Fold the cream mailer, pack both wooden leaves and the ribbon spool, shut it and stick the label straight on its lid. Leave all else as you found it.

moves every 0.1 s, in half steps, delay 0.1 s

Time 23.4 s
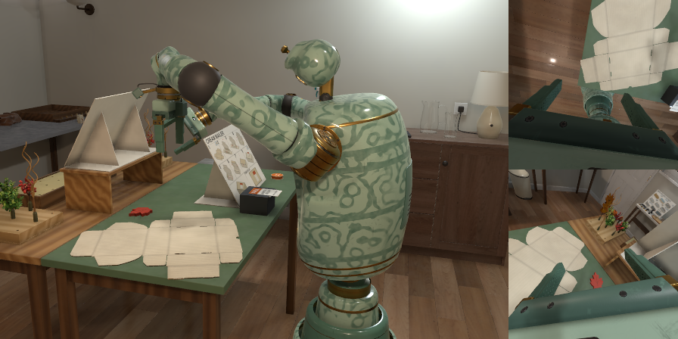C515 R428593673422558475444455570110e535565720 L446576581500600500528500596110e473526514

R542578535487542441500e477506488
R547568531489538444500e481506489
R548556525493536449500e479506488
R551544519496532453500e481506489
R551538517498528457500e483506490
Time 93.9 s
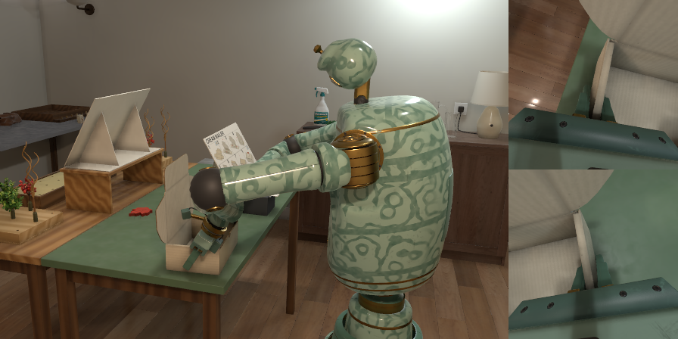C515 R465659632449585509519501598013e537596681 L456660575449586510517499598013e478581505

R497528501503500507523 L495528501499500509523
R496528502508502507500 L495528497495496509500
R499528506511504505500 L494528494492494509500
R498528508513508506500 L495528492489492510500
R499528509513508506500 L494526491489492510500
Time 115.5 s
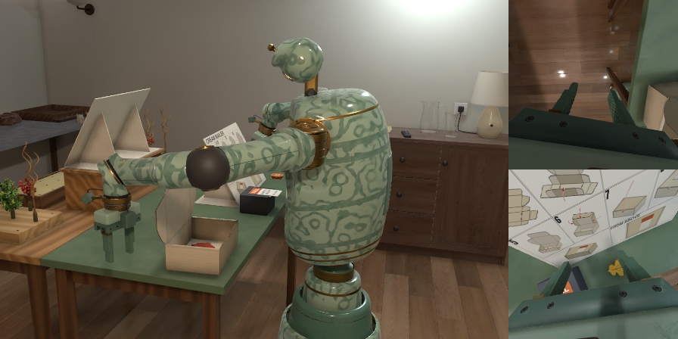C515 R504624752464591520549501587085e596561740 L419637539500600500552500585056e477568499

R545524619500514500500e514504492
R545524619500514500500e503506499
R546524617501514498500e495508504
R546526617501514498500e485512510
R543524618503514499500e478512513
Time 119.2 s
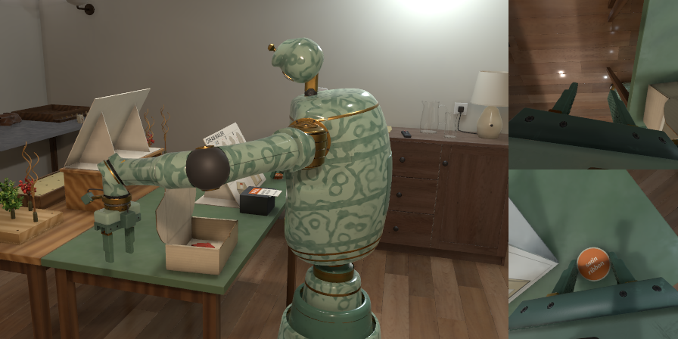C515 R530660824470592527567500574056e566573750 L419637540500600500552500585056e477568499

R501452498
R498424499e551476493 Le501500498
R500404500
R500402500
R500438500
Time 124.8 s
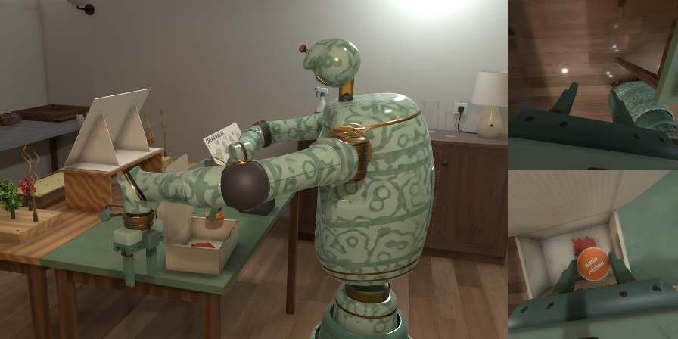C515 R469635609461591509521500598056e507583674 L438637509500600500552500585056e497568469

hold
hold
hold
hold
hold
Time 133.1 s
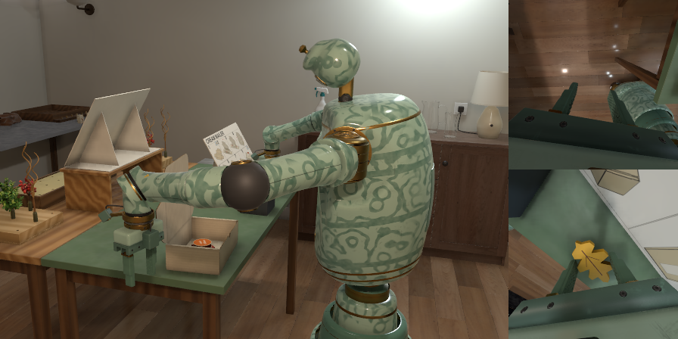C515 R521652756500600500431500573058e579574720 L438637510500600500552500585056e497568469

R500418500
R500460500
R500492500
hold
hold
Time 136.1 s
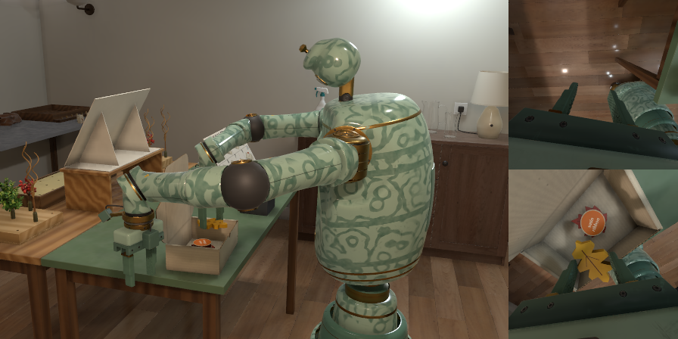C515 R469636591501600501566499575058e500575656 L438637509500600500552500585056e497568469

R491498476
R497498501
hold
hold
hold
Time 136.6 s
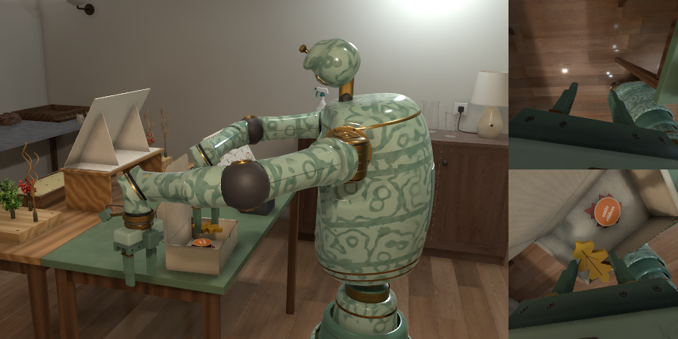C515 R468636588500600499566500575058e500576653 L438637510500600500553500585056e497568469

hold
hold
R489520503
R479540504502502501500
R485552502
R495556501
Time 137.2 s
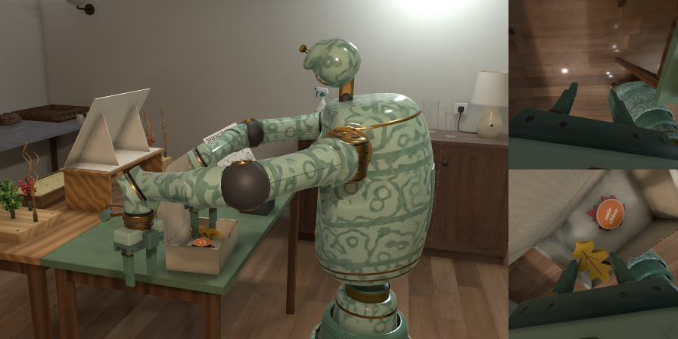C515 R466640589501600500566500575058e500578652 L438637509500600500552500585056e497568469

R502560501
R503562499
R503554499
R502540501
R502526501
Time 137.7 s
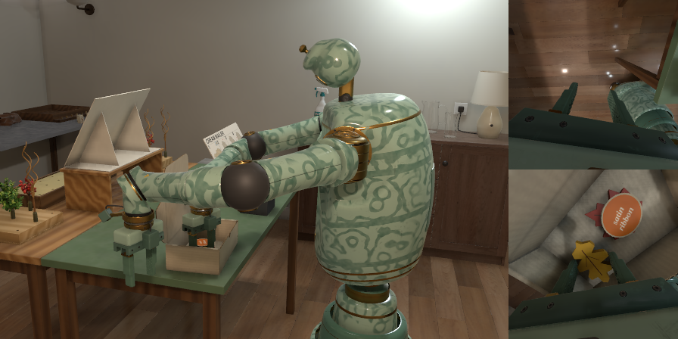C515 R465657589500600500567500575058e502589649 L438637510500600500552500585056e497568469

R502516501500500500511
hold
hold
hold
hold
hold
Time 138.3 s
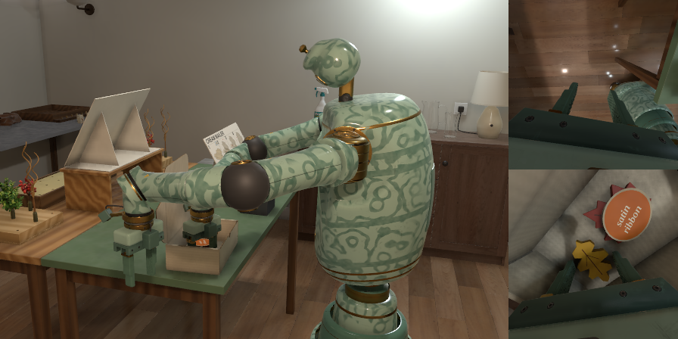C515 R465661589500600500566500575069e502591649 L438637509500600500552500585056e497568469

R500498500
R500486500
R500470500
R500446500
R500424500
R500412500
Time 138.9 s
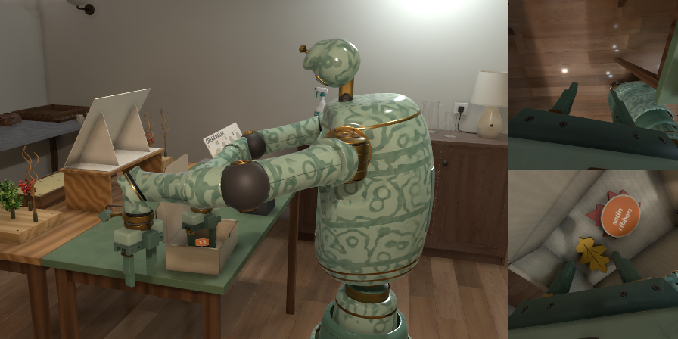C515 R465652589500600500566500575069e501587650 L438637510500600500552500585056e497568469

R500414500
R502448501
R502482501
R500498500
hold
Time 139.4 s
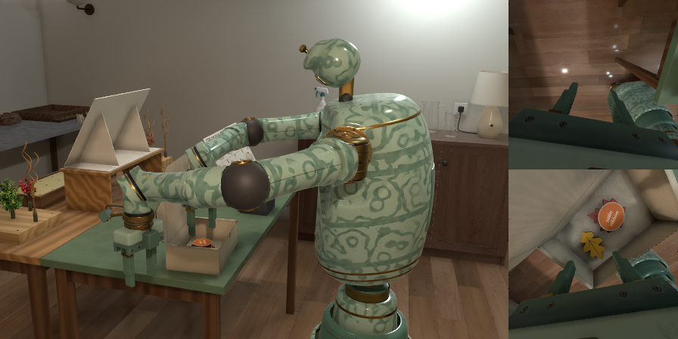C515 R465638589500600500566500575069e499577652 L438637510500600500552500585056e497568469

R504498505499494502521 L505498508502506501534
R516492528497464510500 L527494549513536506500
R527484552492434516500 L550488591526568511500
R534480560490420520500e532526601 L560486609531580514500
R533480562492418521500e543532599 L561486612534584514500
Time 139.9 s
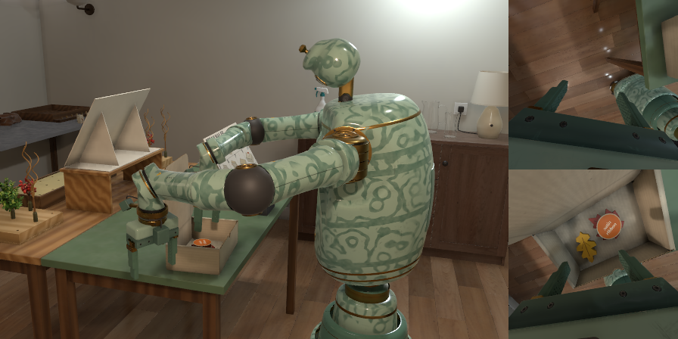C515 R469635597492600495537508593090e502578662 L445635523496599514579494562090e499569467

R530482563495418520500e551532597 L559488611534586514500
R529484564493418519500 L560486613532582513500
R527488568493418519500 L561486615529572510500
R521490569493418519500 L556488604524558510500
R517492569492418521500 L536492564516534505500
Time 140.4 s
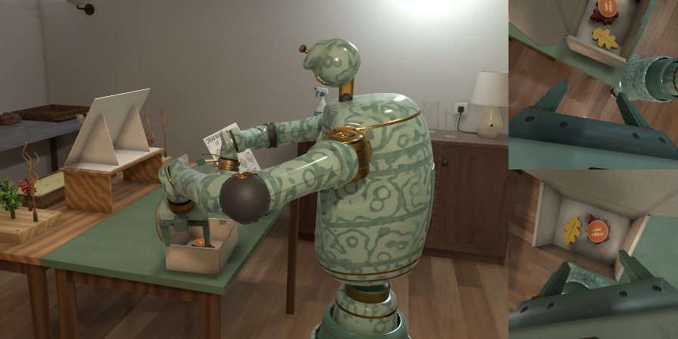C515 R477631617482595475450513586090e521588693 L463632556507590543599499486090e496575471

R511494570492418521500 L513496522
R509498571492416521500
R506500571493420519500
R506500571495438516500
R504500566495458511500
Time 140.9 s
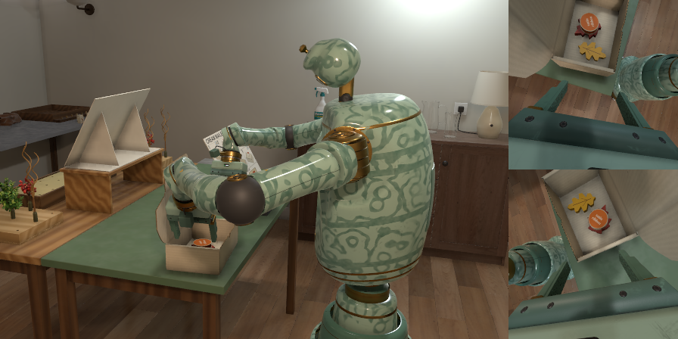C515 R479630637489590457405503530090e539591707 L465631559509589545598500481090e495576471

R503500542499478506500
hold
R500498500500498500500
hold
hold
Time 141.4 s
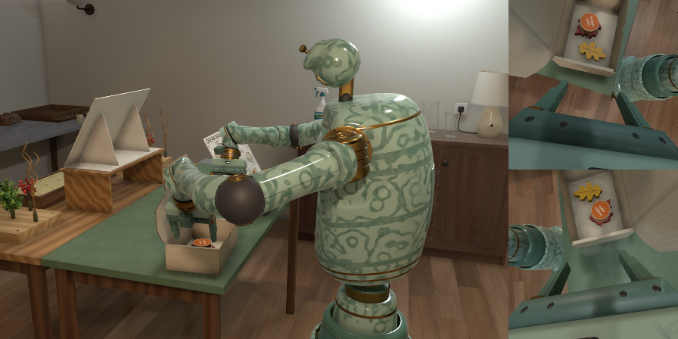C515 R479630642491589455402500520090e542591709 L464631559509589545598500481090e495576471

hold
R486518480500500500510 L461478491508500498460
R473536460 L423458484516500496500e489486510
R467542454 L410446490519502495500e481486519
R470538456502500501500 L416438503519502495500
R482534468 L424430517519500495500
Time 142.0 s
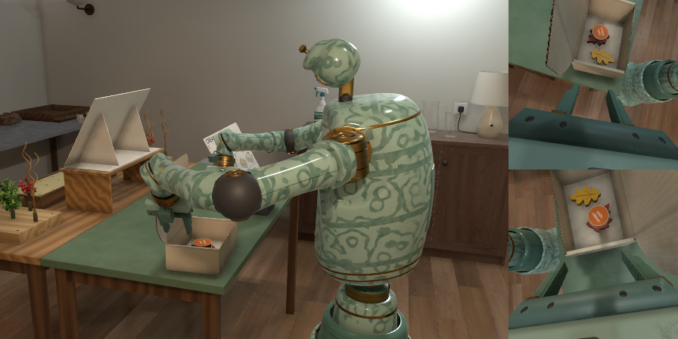C515 R473637634492589455402501519100e534597701 L449622557512583555598499480050e491573476

R494532482 L434430523516500496500
R499526490 L462456517510500499500
R500518496 L489486507
R502520497
R502524497
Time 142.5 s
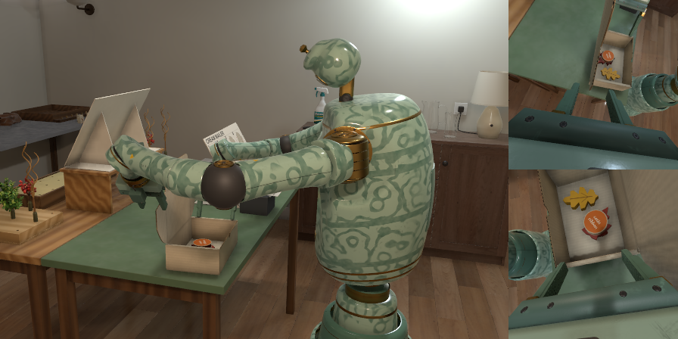C515 R471642630490589455402499520099e533600699 L437610561514577563598498480050e486572482

R502526497
hold
hold
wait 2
L496500500
L496502500
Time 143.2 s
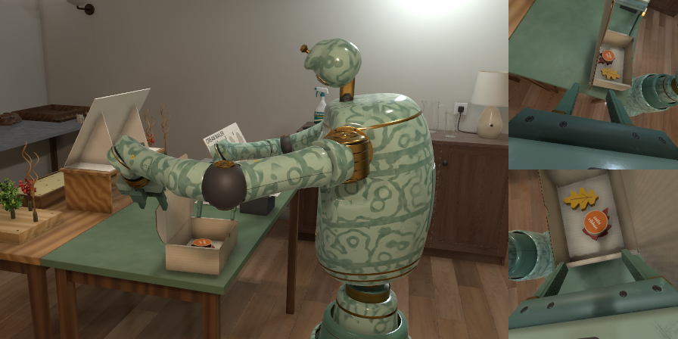C515 R471642630490588455402499520099e534600699 L437611561514577563598499480050e486572482

hold
hold
L497500501
L498504503500500500490
R502524497 L500522519
R502522497 L505542534500500500490
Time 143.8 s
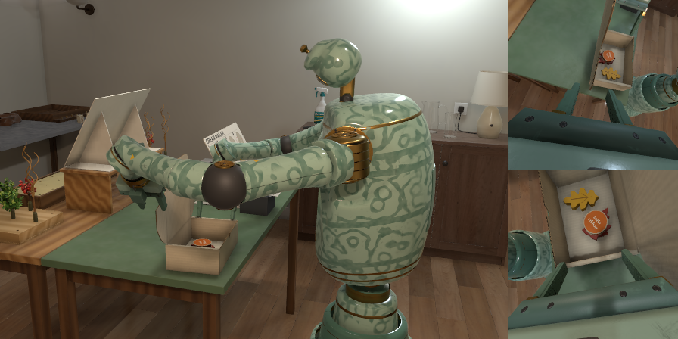C515 R471642630490589455402499520099e533600699 L437612561514577563598499480040e486573483

L507550542
L507546539500500500492
L505534526
L501520514500498500478
L499508506
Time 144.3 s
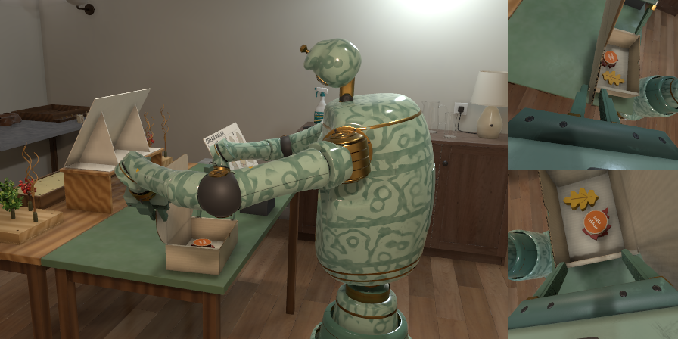C515 R471642630490589455402499520099e533600699 L439622570514577563598499480022e484578487

hold
hold
L498504503500498500500
L502504504500486500500
L506504501500472500500e516490470
L512506503498454499500
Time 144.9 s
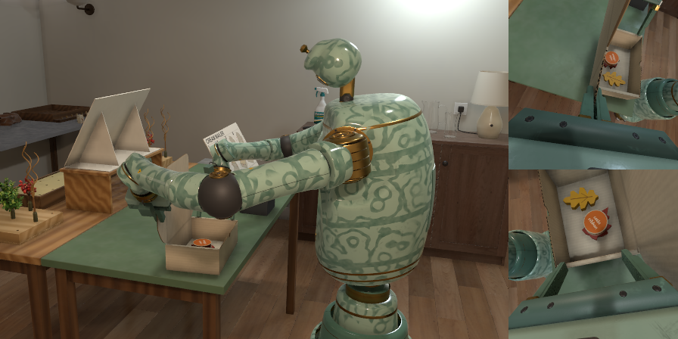C515 R471642630490589455402499520099e533600699 L440623570511577563599498485002e485578485

L515506502498438499500
L517506506497432501500
L518506509498432499500
L519506511497432498500
L517506515497432498500
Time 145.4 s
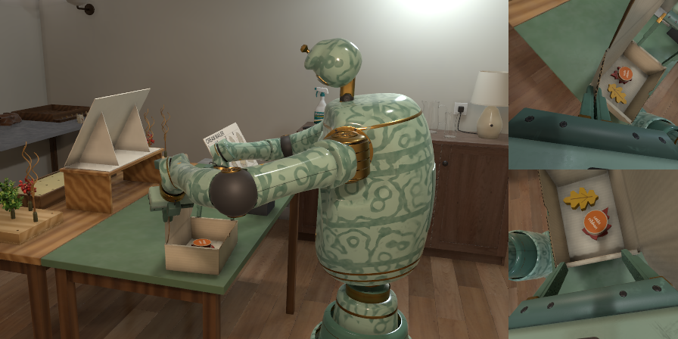C515 R471642630490589455402499520099e533600699 L445623571475577559592499540002e491573475

L514506516497432498500e475528537
L512506519497428498500e464544563
R504522498502498497500 L508506521497424498500
L504506521498432499500
L500506519498442499500
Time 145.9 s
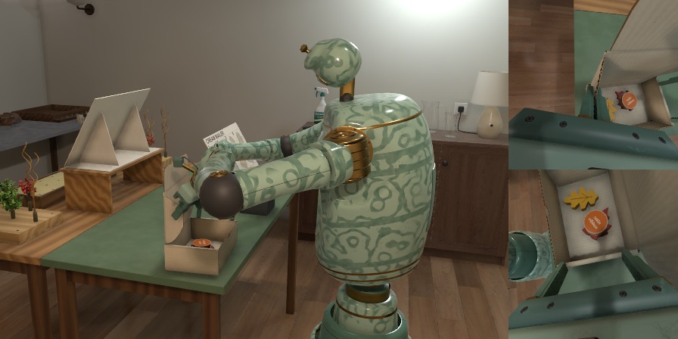C515 R471643630490588455402499520100e533600699 L449623575443577528543499590002e484578488

R503520499 L499506513498462499500
L496506507497484501500
L493506496498514499500
L492506486498546499500
L489508479498568499500
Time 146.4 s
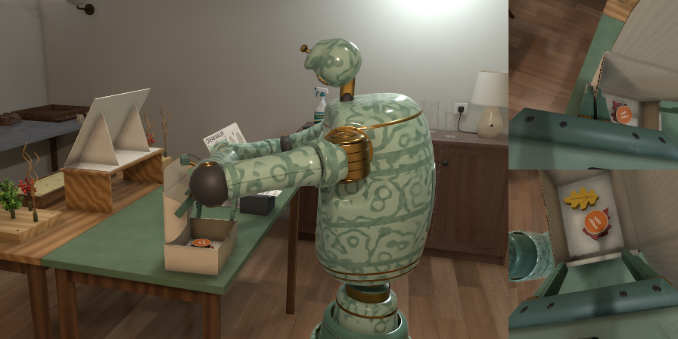C515 R471643630490588454402499520100e533600699 L450623578438578513520499598002e479577498

L486508477499578497500
L486508480498572496500
L488508486498560499532
L491508492498538499500e512488479
hold
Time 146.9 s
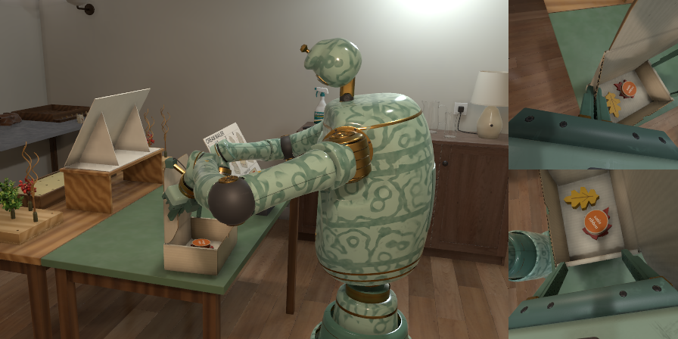C515 R471643630489589455402499520100e534600699 L447622573460577550577499564002e491578477

hold
L499500497498498499504
L509500485
L521500466500500500510
L528500454500504500500
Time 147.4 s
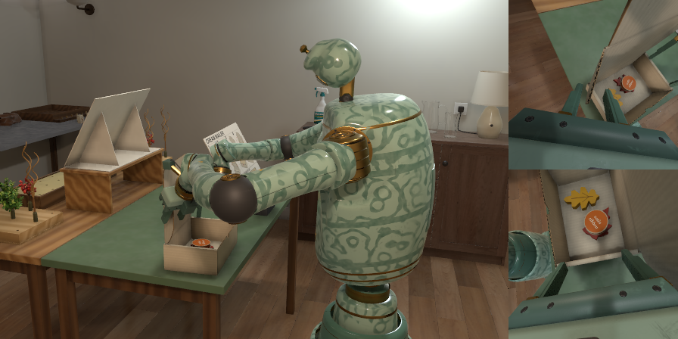C515 R471643630489589455402499520100e534600699 L447623571463578551580499560038e492577475

L527502451501508498506
L517502457501514498500
L503502464500520500504
L479502473508530502500
L451500480519542504500
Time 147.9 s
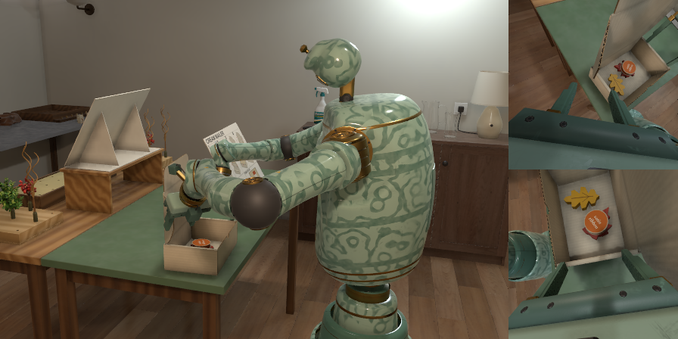C515 R471643630489589455402499520100e534600699 L453623559468577555586499551058e502575464

L437498480524546507500e500538507
L435500488527550509500e483556527
L441502504529556506500e457556556
L445500518529558502500
L454500521523548500500
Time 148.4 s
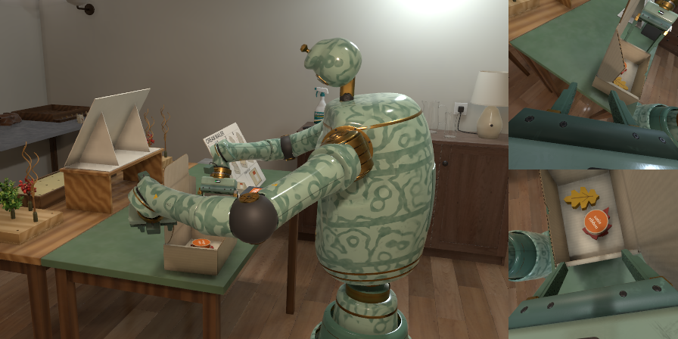C515 R471643630489589455402499520100e534600699 L438623555496561579600498507058e498585470

L470498519516532500500e452526579
L484500511507516500500e476516547
Le492506516
hold
hold
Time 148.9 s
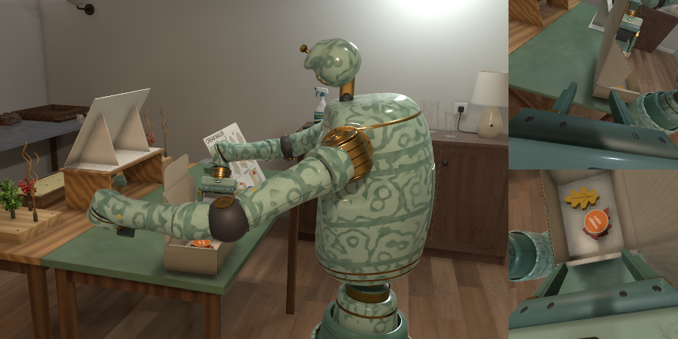C515 R471643630489589455402499520100e534600699 L431623559518549585598498480058e488591487

hold
L506502513503500499500
L511502528505500499500e506524506
L515500537e507532511
L516500543503500499510e504526512
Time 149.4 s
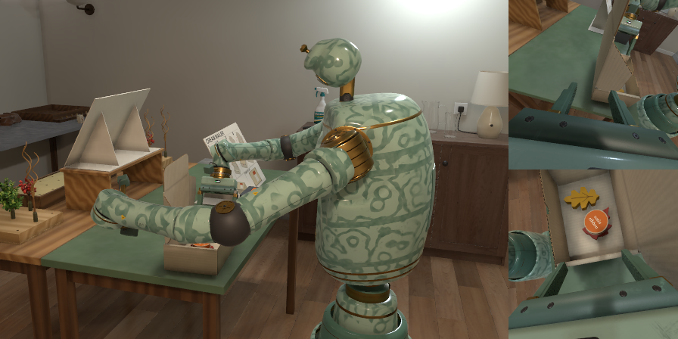C515 R471643630489589455402499520100e534600699 L433623563518548586598498480058e489593487

L513500533e502514508
L510502522500500500518e501508503
L519500526
L530502535
L533500541
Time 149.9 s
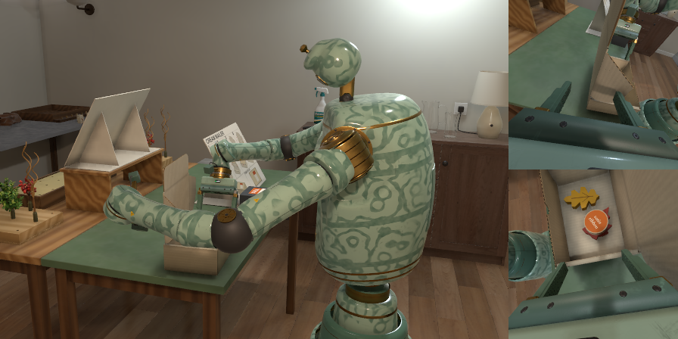C515 R471643630490589455402499520100e534600699 L439623573518547586598499480078e490598488

L529500545500500500495
L520500545
L513502543501500498479
L511502544
L506500541500500500481
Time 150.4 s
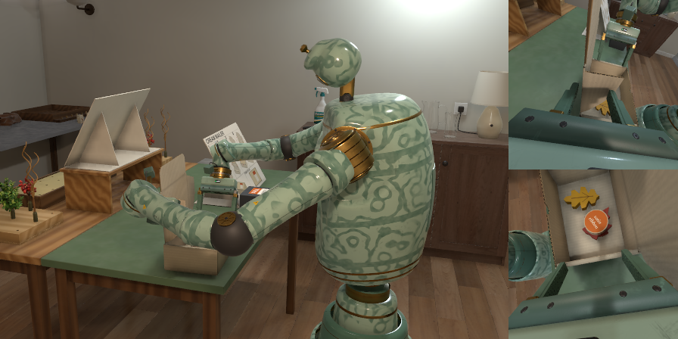C515 R471643630490589455402499520100e534600699 L444623583518547586598498480053e490600490

L498500534
L493502526500500500488
L493502515
L496500507
hold
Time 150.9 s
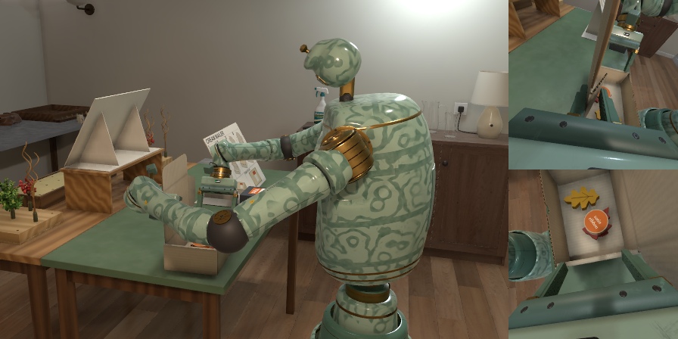C515 R471643630490589455402498520100e534600699 L444623590519547586598498480022e488601496

hold
L497502501500500500490
L497502501500500500490
L498502499500498500494
L498502499500498500494
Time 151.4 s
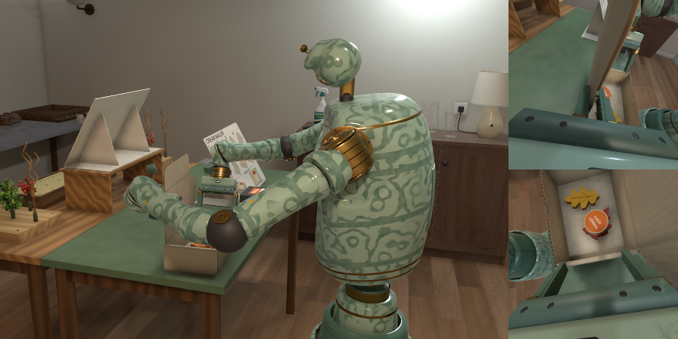C515 R471643630490589455402498520100e534600699 L444623590518547586598499480013e488601496

L498502499500500500494
L499502502498500499495
L499502502498498499495
hold
hold
hold
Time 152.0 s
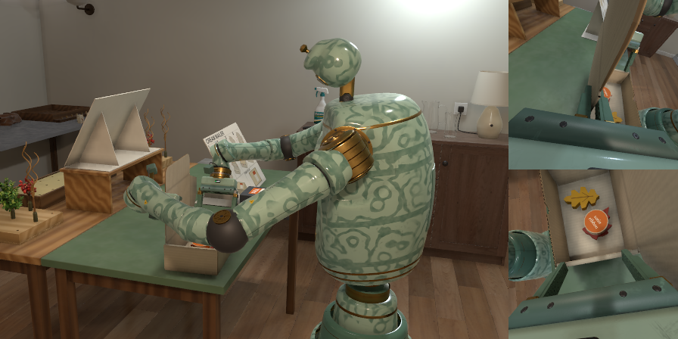C515 R471643630490589455402498520100e534600699 L444623590519547586598499479008e488601496

L497502501501498498522
hold
hold
hold
L508500498498498499535
L525500494
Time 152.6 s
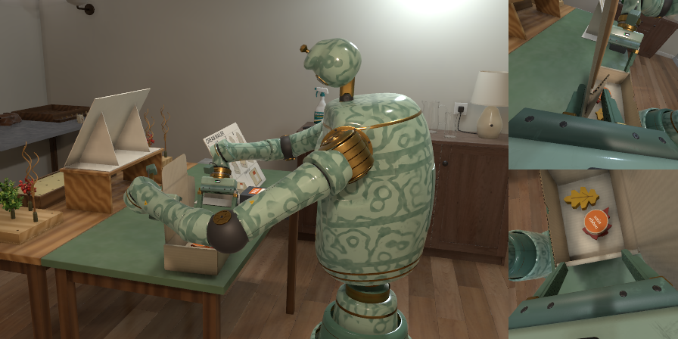C515 R471643630490589455402498519100e534600699 L444623590519547587598499480031e488601496

L533500485500500500529
L527500472
L507500446e519490458
L483500417e518482455
L489508402484502504510
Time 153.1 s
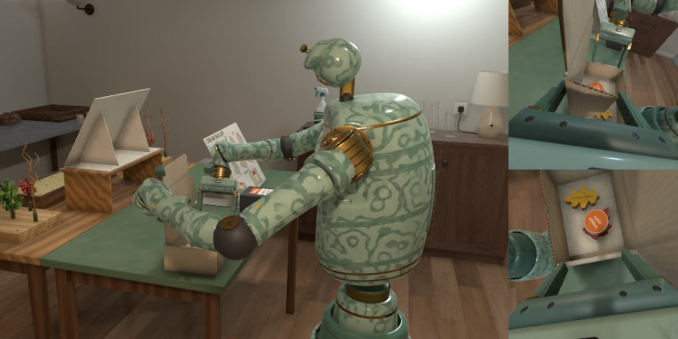C515 R471643630490589455402498519100e534600699 L450623583518547586598498481089e492601486

L522522406452502510500
L552538433428502515500
L571552468421502518500
L557544490440500515500
L525520497470500507500
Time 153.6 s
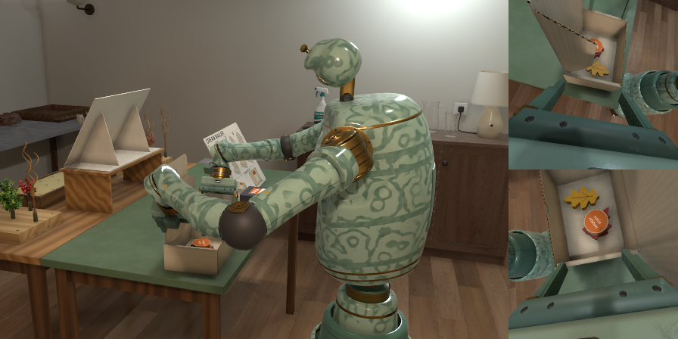C515 R471643630490589455402498520100e534600699 L459630564512582556598500480099e495589475

hold
hold
hold
hold
hold
R505504508 L494530529
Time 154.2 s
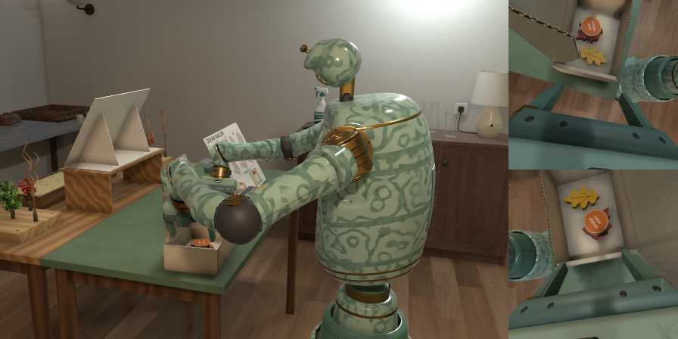C515 R471643630490589455402498519100e534600699 L462633563509589545598500480099e493587476

R507488519 L489558552
R507462535 L495554544
R506440548498500499460 L503536523
R492432559491500499460 L505524510
R471434567486500501460 L503520507
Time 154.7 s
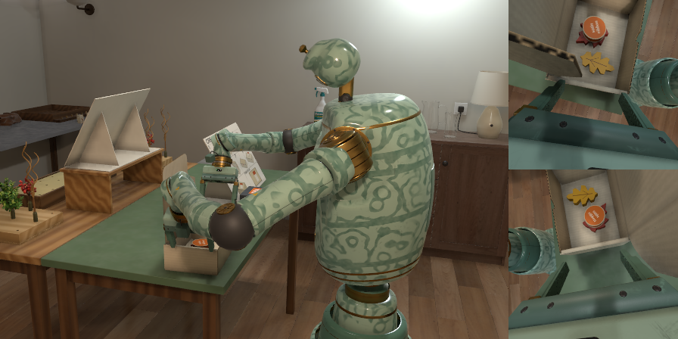C515 R471632641491588453402500519064e537593705 L461644572509589545598500480099e491595484

R451430561480500502486 L500518504
R440426545480500502500 L499520502
R429424525480500502500
R428428508483500501500
R453456500490502501500
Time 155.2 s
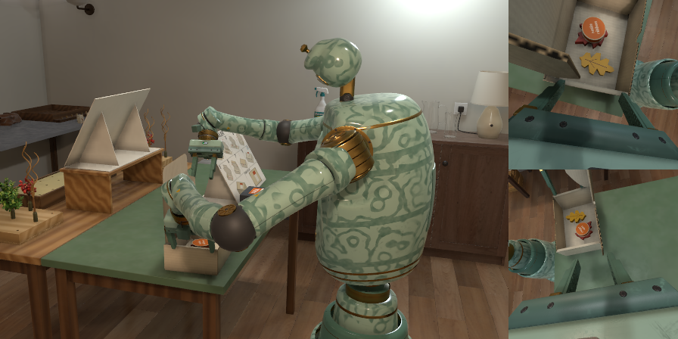C515 R457613651490578439402502519050e532587704 L461645572510588546598500480100e491595484

hold
R496500502
hold
hold
hold
hold
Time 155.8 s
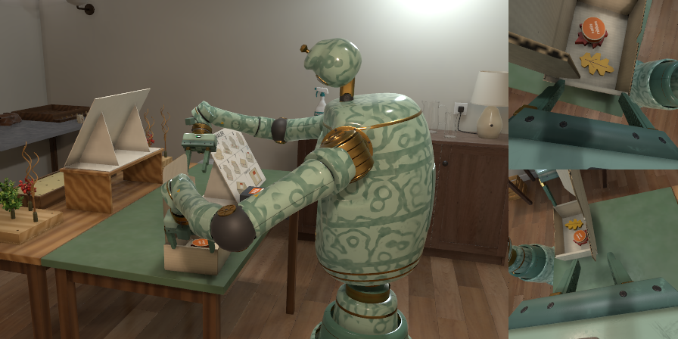C515 R453609651489577437402502519050e528584701 L461645572510588546598500480100e491595484

hold
R497504501
R496504502 L499520502
hold
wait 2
R495524481500500500490
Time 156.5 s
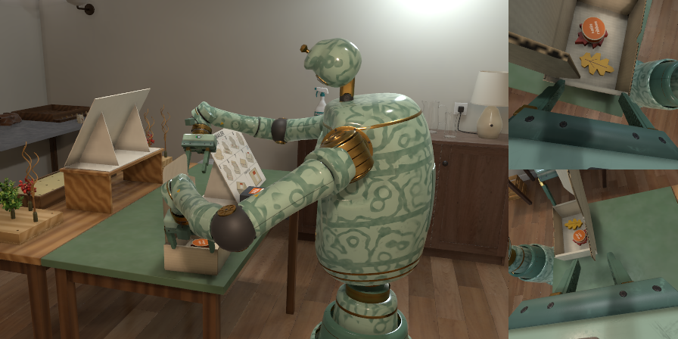C515 R453609651489577437402502519050e528585701 L461645572510588546598500480100e491595484

R492546463500500500480
R490552459
R491546464500500500492
R495534474
R496520484500500500478
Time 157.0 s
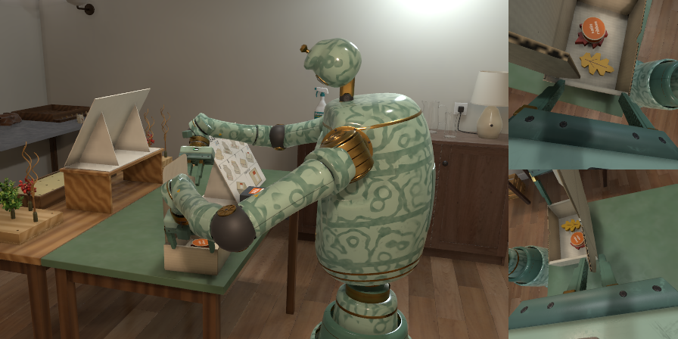C515 R451619643489577437402502519022e526590697 L461645572510588546598500480100e491595484

R497510493
hold
hold
R497504498500502500500
R500504496500514500500
R505504496500528500500
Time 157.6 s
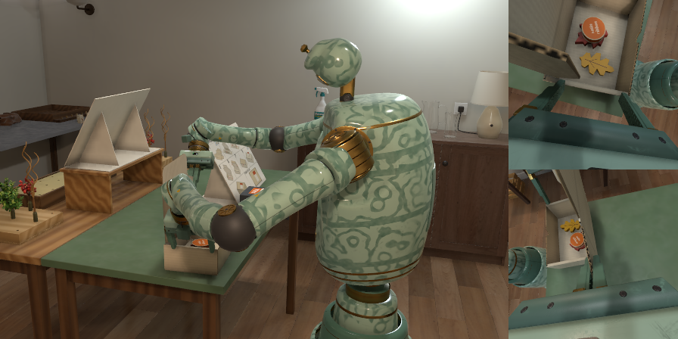C515 R451622641488577437402502521002e527592697 L461645572510588546598500480100e491595484

R510506492502546501500
R513506489503564499500
R516506486504576498500e543504529
R518506483504582498500e524504515
R515506479504584498500
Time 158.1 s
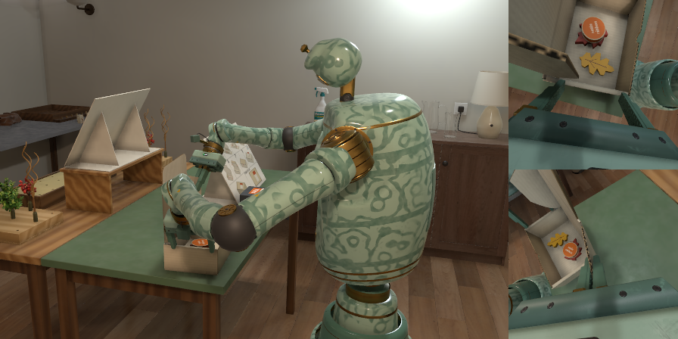C515 R455621639455577454429501570002e538593705 L461645572509588546598500480099e491595484

R510506476502584497500
R504506474502582497500
R502506473502580497500
R498504476502570497500
R495504481502556497500
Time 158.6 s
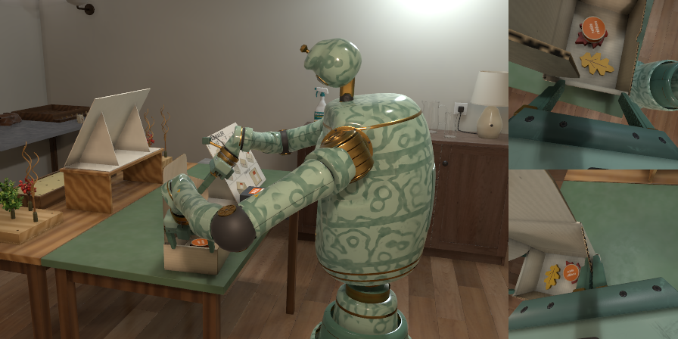C515 R458621632436577500502501600002e524595693 L461645572509588546598500481099e491595484

R494504487501536498500
R495504492503516499500
R498504503501484498500 L502520501
R499506513501454498500
R499508521499432497500
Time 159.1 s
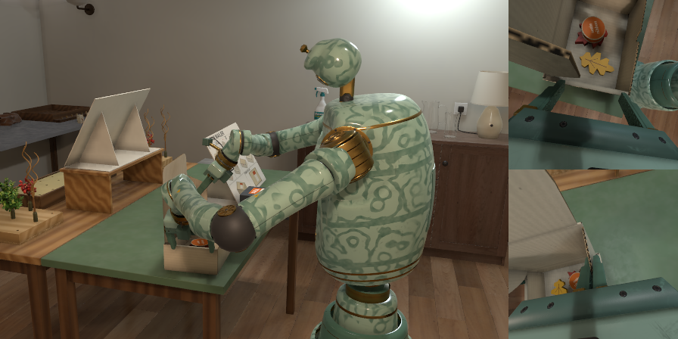C515 R458621631438578511519501598002e520595689 L461645572509588546598500481099e491595484

R498508522499420497500
R496508521499426497500
R494508517500440496532
R497506510500464496500
R498506503499486497500
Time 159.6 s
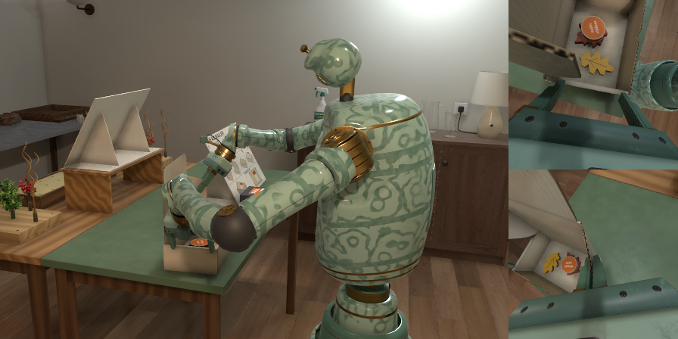C515 R457621636443577470454501589002e536593704 L461645572509588546598500481099e491595484

hold
R501502503501502498504
R515502509
R534500521501500498510
R544500531500496500500
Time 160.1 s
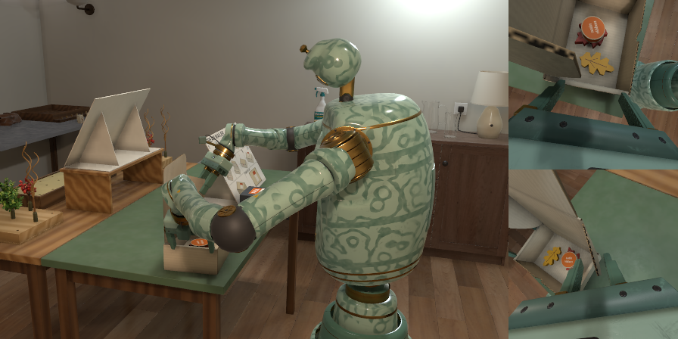C515 R458622637446577467449501586038e538593706 L461645572509588546598500481099e491595484

R544500536498492499506
R533500534498488499500
R516500531498480499504
R488504535491466506500
R457504544482452515500e513518498
